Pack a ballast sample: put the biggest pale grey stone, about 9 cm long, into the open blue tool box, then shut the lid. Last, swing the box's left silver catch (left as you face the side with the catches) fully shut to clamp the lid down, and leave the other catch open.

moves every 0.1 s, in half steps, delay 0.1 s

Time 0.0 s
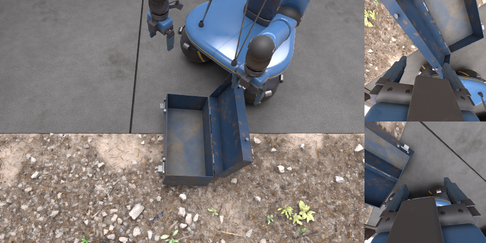C560 R480717469500600500428500570094e519679536 L560714403500600500428500570094e599680467

hold
R494498498498498499500 L500500500501498502500
R485496494496494501497 L502502499503496505493
R472494488493486502500 L505506495507494512500
R455490483489478503500 L509510492511490520494
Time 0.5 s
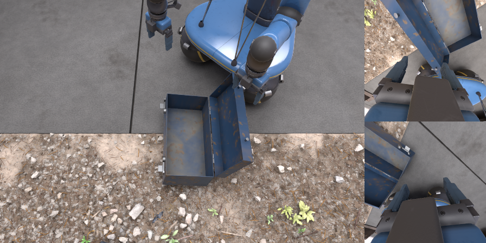C560 R478717468500600498426501567091e518679535 L560714403497600502427497568087e600680467

R442488477485472502500 L511514491514486523500
R437486474482468503496 L511514491516484525493
R434486475482468503500 L510512488515482527500
R434484475482468503497 L512512489515482529494
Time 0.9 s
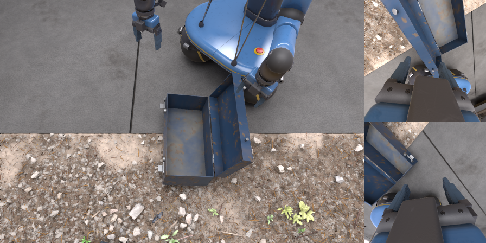C560 R465714463500599486413507549087e513678532 L562717400478597511423476559074e601680467

R435484473482468503500 L512512489517482530500
R435484473482468505500 L512512489517484528494
R434484475482468505500 L512512489515484527500
R436484476482468503495 L512512489515482527494
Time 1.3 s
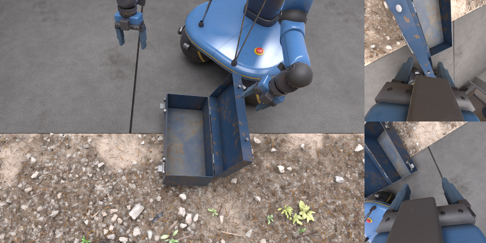C560 R451711457502596473404509525084e505675528 L565720398456588519424453544062e602680465

R435484473482468503500 L512512487515482527500
R435484473482468503500 L513510485515484527493
R436484476482468503500 L513510485515484527500
R436484476482468505496 L514510487517484528494
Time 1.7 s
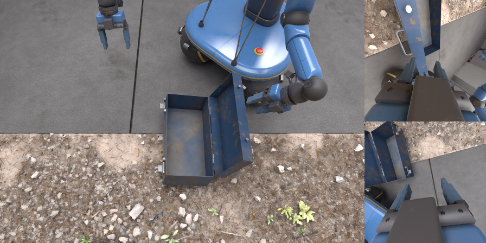C560 R436708451509592462400509499079e494670523 L567722395436574521431433527049e604680463

R436484476482468505500 L514510487517484528500
R436482476482468503500 L515510485515482527495
R440484477482470503500 L513508485516484525500
R446484478484472504497 L512508487514486523500
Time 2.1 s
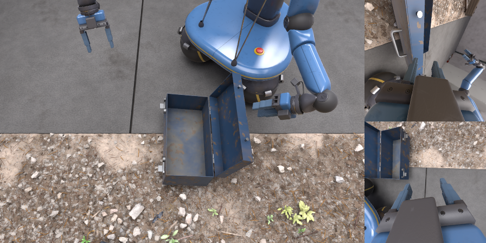C560 R422704446517587453404505474075e480661518 L570725392419556520445417510038e606679459

R457488484487476502500 L510506488511488520500
R470492489491484502500 L506504493507492512500
R483496495496492501500 L505502495503496505500
L502500499501498502497
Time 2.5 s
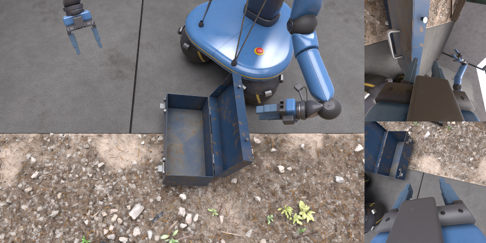C560 R414702442524582449409501459072e469650515 L572726390412544517456410500038e608679455

hold
hold
hold
hold
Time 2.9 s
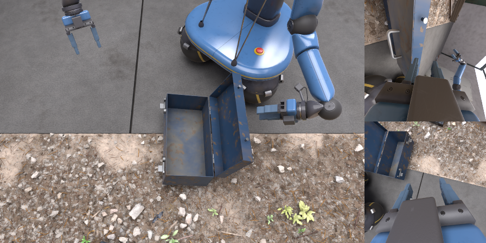C560 R414702442524582449409500458072e468649514 L572726390411543517456410499035e608678455

R500500500
R500506500e502510501 L500508500e499508502
R500518500e502522501 L500520500e499520502
R500532500e502534501 L500532500e499532502
R500542500e502540501 L500540500e500540500
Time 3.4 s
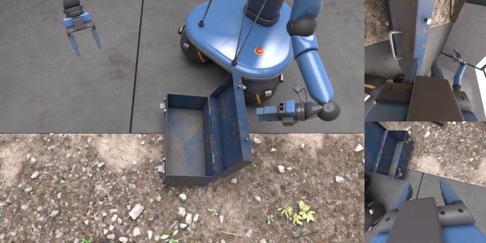C560 R414704442524582449409500458072e468651514 L572728390411543517456410499035e608681455

R500550500e500544500 L500550500e501542498
R500552500e500542500 L500552500e501542498
R500546500e500542500 L500546500e500542500
R500540500e502544501 L500540500e499542502
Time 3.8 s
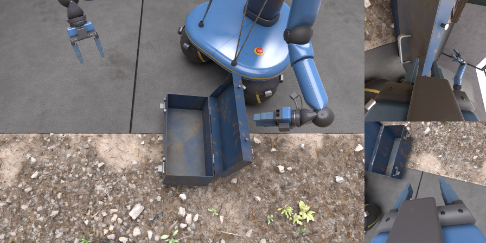C560 R414716442524582449409500458072e468660514 L572740390411543517456410499035e609690454

R500542500e502544501 L500542500e500542500
R500542500e500544500 L500542500e500542500
R500540500e500544500 L500540500e499542502
R500540500e500542500 L500540500e499542502
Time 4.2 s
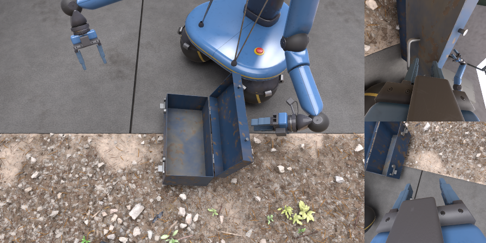C560 R414726442524582449409500458072e468669514 L572750390411543517456410499035e609699454

R500542500e502542501 L500542500e500542500
R500542500e502544501 L500542500e500542500
R500540500e502544501 L500540500e499542502
R500538500e502544501 L500538500e499542502
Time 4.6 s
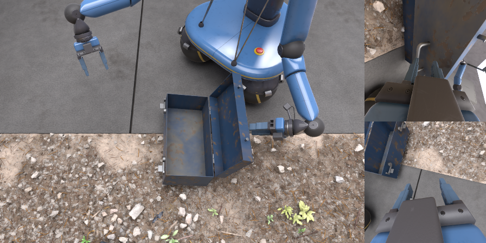C560 R414735442524582449409500458072e468679514 L572759390411543517456410499035e609709454

R500532500e502544501 L500532500e499542504
R500520500e502534501 L500520500e499532504
L500508500
hold
